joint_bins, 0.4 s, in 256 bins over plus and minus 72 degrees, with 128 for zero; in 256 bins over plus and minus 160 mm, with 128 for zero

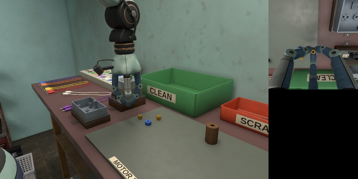R joints -5 21 121 -2 31 -52, 397 36 82, 0 -1 -100, 52 86 -1, 8, tips 0 -12 146, 10 6 146, -10 6 146. Torso joints 288. Base. Camera 93 -427 300, 55 77 -31, 80 -59 -5

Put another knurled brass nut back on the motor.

120 127 118 127 140 58 0 128 128 128 129 127 128 128 128 128 128 128 128 128
